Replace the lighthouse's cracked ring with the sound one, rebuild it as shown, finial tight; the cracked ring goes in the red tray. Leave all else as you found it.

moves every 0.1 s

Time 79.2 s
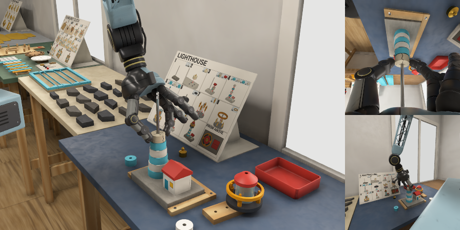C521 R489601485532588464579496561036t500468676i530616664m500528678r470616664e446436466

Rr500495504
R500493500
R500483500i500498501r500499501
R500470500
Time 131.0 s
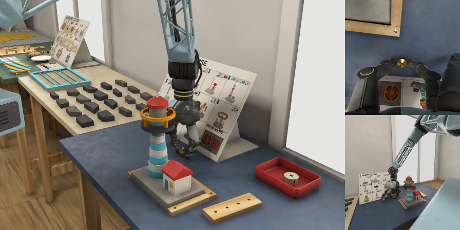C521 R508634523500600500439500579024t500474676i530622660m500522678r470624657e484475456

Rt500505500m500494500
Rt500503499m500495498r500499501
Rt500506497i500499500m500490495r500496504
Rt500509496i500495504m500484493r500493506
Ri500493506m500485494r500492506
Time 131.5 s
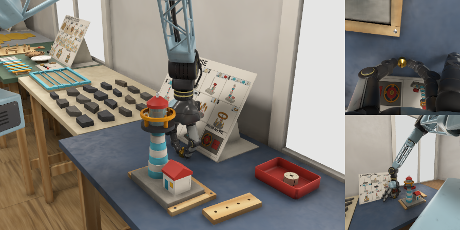C521 R508635523500600500439500579020t500476676i530616665m500520678r470619661e484475456

Rt500510497i500494505r500492506
Ri500495503r500492506
Ri500496503r500492505
Ri500498501r500492505
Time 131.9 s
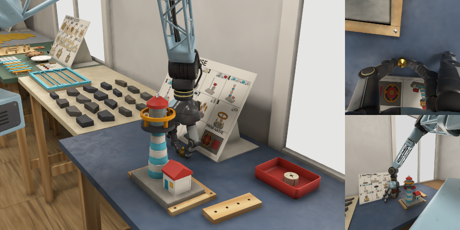C521 R508635523500600500439500579020t500476676i530607671m500520678r470609668e484475456

R500499500r500492505
R500492500r500492505
R500482500i500497502r500492505
R499469499500498500500i500495503r500493504
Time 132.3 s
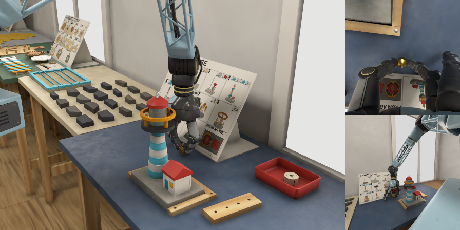C521 R508630523500600500439500579020t500476676i530606671m500520678r470600674e483473455

R498459497501495500500e487476479
R496450493501490500500e484472472
R494445490500486500500e481470469
R492443488500484500500i500498501e478470468
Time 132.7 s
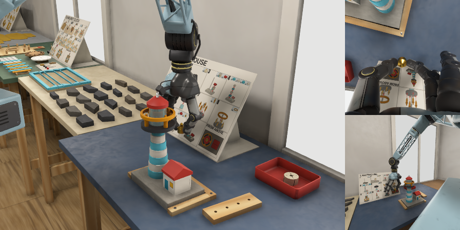C521 R506610520501600500428500569020t500476676i530603673m500520678r470597676e476461445

R492444485500483501500
R492445481500483501500
R491446479500483501500
R489448476500483500500i500498501
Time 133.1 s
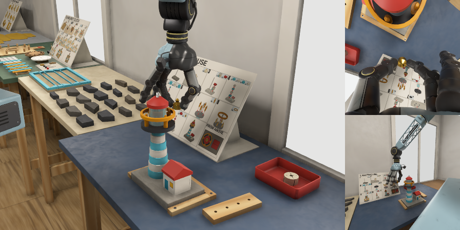C521 R502587512501600501413500550020t500476676i530601674m500520678r470597676e465449431

R489450471499484500500e467475463
R488455468499484501500e467479463
R487460468500485501500e467481465
R486463468500485501500e460476474
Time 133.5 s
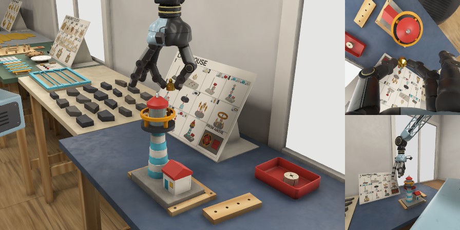C521 R497570500501600501404501529020t500476676i530600675m500520678r470597676e450439417

R484465466499485501500e450469488
R484468467499486501500e446468496
R485474470500487501500e454476493
R488485475500490501500e470488488
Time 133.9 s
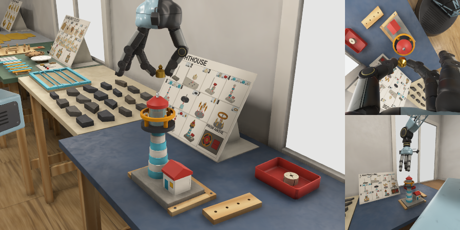C521 R491558487501600500401501510020t500476676i530600675m500520678r470597676e430427413

R492502483500494501500e490498490
R496514492500497501500e505504495
R499518498e512505499
R500515499e511505501
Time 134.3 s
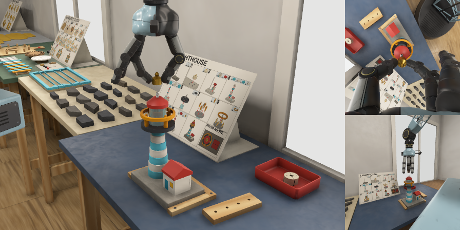C521 R489563484500600500400500506020t500476676i530600675m500520678r470597676e429427410

R500508500e506503501
Re501501500
hold
hold
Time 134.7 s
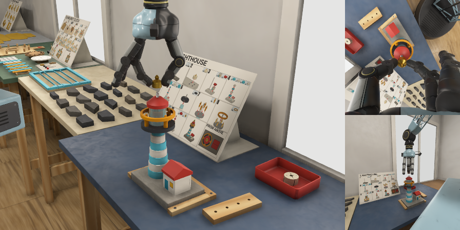C521 R489564484500600500400500506020t500476676i530600675m500520678r470597676e431428410

R500504499
R501508498
R501510498
R500509499
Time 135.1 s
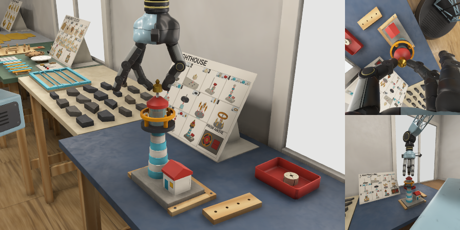C521 R490567483499600500400499506020t500476676i530600675m500520678r470597676e432429410

R499509500
R500508500
R500505500
hold
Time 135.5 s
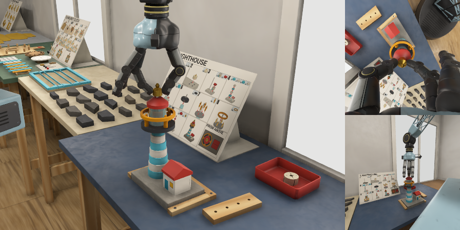C521 R489570483500600500400500506020t500476676i530600675m500520678r470597676e434430410

hold
hold
R500502499500522500500t500515494i500500499m500478491r500501499
R500502499499543500500t500520491m500470486
R499501500499554500500t500520492i500498500m500469486r500499500e486486529
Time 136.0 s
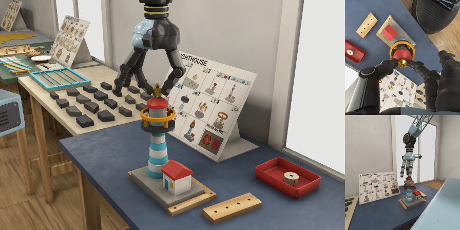C521 R489570483500600500406500534019t500477675i530599674m500520677r470597675e432427415

R500501500500554500500i500496502
R500501499500553501500r500498501
R500501499500552501500
R500501499500551500500
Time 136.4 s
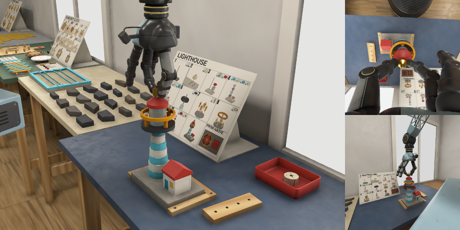C521 R489570483500600500453500588019t500478675i530596676m500520677r470595676e427423426

R500501499500551500500
R500501499500551500500e493496517
R501501499500550501500
R501501498500550501500
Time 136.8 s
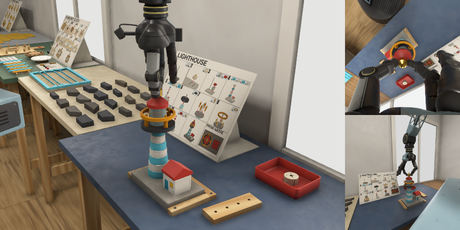C521 R489570483500600500522500598019t500478675i530595676m500520678r470595676e423420433

R501501499500549500500
R500501498500549500500
R500501498500549500500
R501501498500549501500e497499509
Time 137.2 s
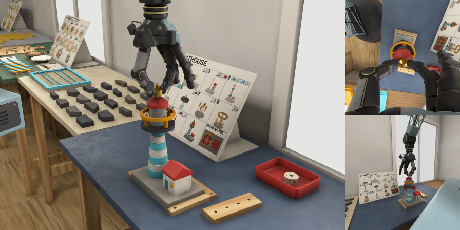C521 R489570483500600500579500561019t500478675i530595676m500520678r470595676e420419439

R501501498500549501500
R500501498500549500500
R500501498499549500500
R500501497499549501500
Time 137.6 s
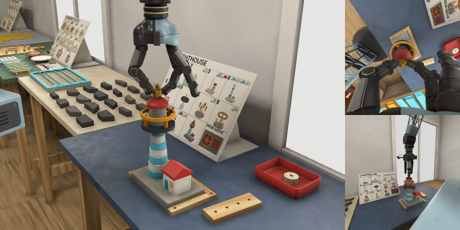C521 R489570484500600500600500497019t500478675i530595676m500520678r470595676e418419443

R500501497500548501500
R500501497500547500500e498499506
R499501497500547500500
R500502498500547500500
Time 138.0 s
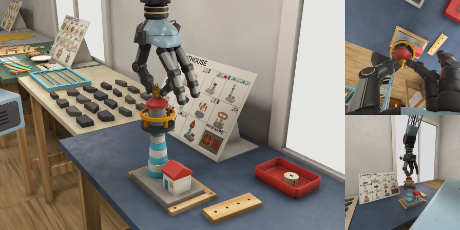C521 R489570483500600500577500436019t500478675i530595676m500520678r470595676e417418447

R500502498500547501500
R499501498499547501500
R499501498499547500500
R499502498500547500500e498500506
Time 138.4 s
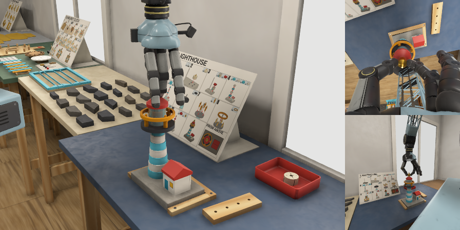C521 R490570483500600500522500402019t500477675i530595676m500519678r470595676e416418451

R499502498500547500500
R499502498500547501500
R499502499499547500500
R499502499500545500500t500515494m500477490
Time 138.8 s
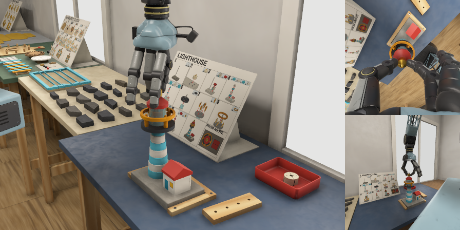C521 R490570483500600500457500410019t500477675i530595676m500519677r470595676e415418453

R499501499500534500500t500505498m500492497
R499501499500522501500t500499500m500500501
Rm500501500
R500502500500500500500
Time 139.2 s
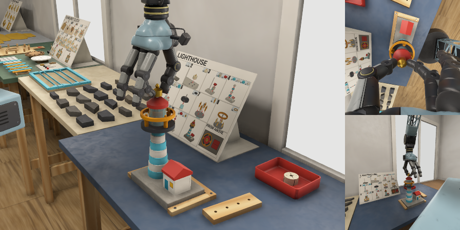C521 R489570483500600500429500430022t500475675i530595676m500520678r470595676e414418455

R500501500500483500500t500500499m500501500e503501494
R500500500500466500500t500498500m500503500
R500500499500456500500t500496500m500504500
R500500500500454499500t500496500
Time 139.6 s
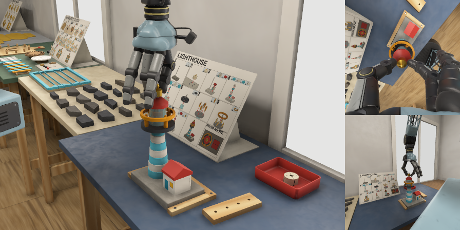C521 R489570483500600500462500408027t500473675i530595676m500523678r470595676e415418453

R500500500500454499500
R500499500500454500500t500499500i500510495m500502500r500510495
R500500500500454500500t500501500i500517491m500502500r500517491
R500500500500454500500i500517490m500502500r500520488e504500490
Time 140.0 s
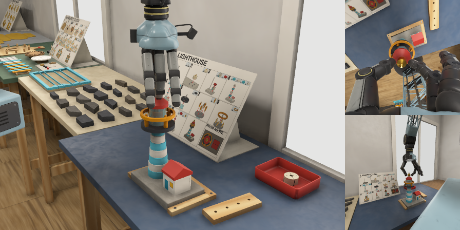C521 R489570483500600500526500403032t500470675i530604672m500526678r470604672e416418450

R499500500500455500500i500515489r500515489
R500500500500455500500i500512490r500512491
R500500500500454500500i500510492r500509493
R500500500501453500500
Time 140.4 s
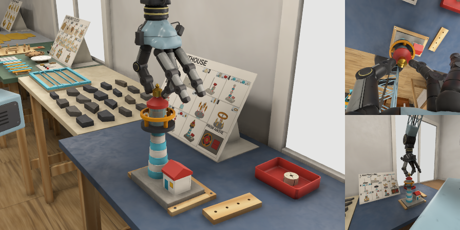C521 R489570483500600499579500439032t500471675i530621660m500527678r470622659e418418447

R500500500501452500500t500500501i500504497r500502498
R500500500500452500500e505502488
R500500500500453500500r500501499
R500500499500453500500r500503497
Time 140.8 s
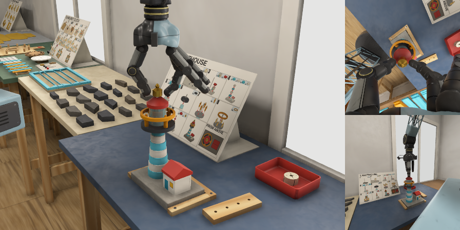C521 R489570483500600500600500503032t500471676i530625657m500527678r470622659e419419443

R500500500500453500500
R500500501500452500500
R500500500500452500500
R500500499500452500500e506502485
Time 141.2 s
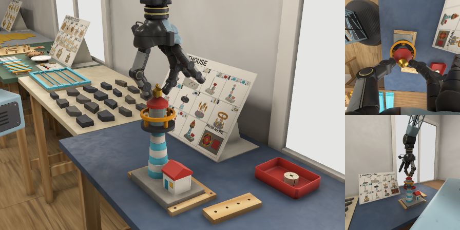C521 R490570483500600500576500565032t500471676i530625657m500527678r470622659e421420439

R499500500501452500500
R500500500501451500500
R500500500500451500500
R500500500500451499500
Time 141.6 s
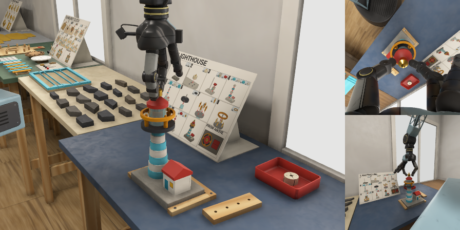C521 R489570483500600500516500599032t500471676i530625657m500527678r470622659e424421433

R500501500500451499500e509505481
R500500499500450500500
R500500499500450500500
R500500500500449500500
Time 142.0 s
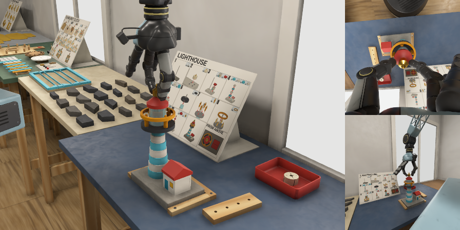C521 R490571483500600500448500585032t500471676i530625657m500527678r470622659e427423425

R499500501500448500500
R500500500500447500500e514513472
R501500500501451500500t500503500m500498500r500502498
R500500500501462500500t500506500m500495500
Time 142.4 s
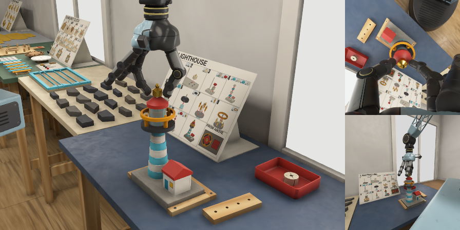C521 R489571483500600500404500528031t500472676i530625657m500526678r470622659e433428414

R500500500500476499500
R499501500500489500500t500506500m500495500r500503497
R499500501500496500500t500501500m500495500
R500500500500500500500m500495500
